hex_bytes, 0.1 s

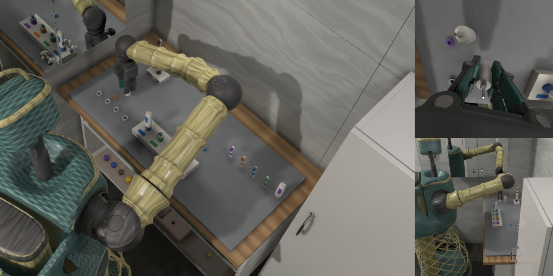R -127 1593 1308, 0 100 1, 57 1 -82, 24. Base. Camera 1688, 10 82 56, 99 -13 0

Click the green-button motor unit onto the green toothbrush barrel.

8829037648058097D8FFB800800800
